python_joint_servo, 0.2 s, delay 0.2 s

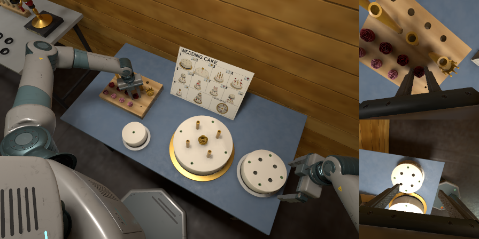R joints 108 54 -123 100 -75 67 -66, 592 -344 297, -4 13 -99, -97 -26 0, 128. L joints 72 65 -109 90 80 -55 89, 520 512 64, -1 0 -100, 87 -50 -1, 34. Torso joints 781. Base. Camera 231 -172 1116, 30 33 -90, 69 -72 -3
right.servo_j([1.881, 0.937, -2.141, 1.744, -1.305, 1.166, -1.150])
right.gripper.move(0.128)
left.servo_j([1.253, 1.141, -1.896, 1.578, 1.404, -0.965, 1.559])
left.gripper.move(0.034)
torso.move(0.781)
base.move(0.000, 0.000, 0.000)

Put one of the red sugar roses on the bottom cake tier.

right.servo_j([1.882, 0.937, -2.141, 1.744, -1.304, 1.168, -1.150])
left.servo_j([1.422, 1.199, -1.895, 1.747, 1.424, -1.128, 1.618])
left.gripper.move(0.030)
torso.move(0.780)
